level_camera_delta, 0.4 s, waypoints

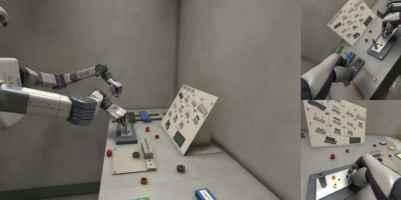R -141 364 1000, 25 92 28, 85 -7 -53, 0, tips 15 38 124, 16 54 126, 6 45 64, -10 42 58, -22 41 52. L -232 265 1250, 0 100 0, -98 0 18, 0, tips 35 -65 102, 21 -42 64, 6 -41 64, -10 -38 59, -22 -38 55. Base. Camera 1209, 0 22 98, 100 0 0

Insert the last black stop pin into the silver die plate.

R500503500501500502500t501509497i501492498m500500500r500500500l501499501 L500500500t499499501i500500500m500500500r500500500l500500501 B500500500
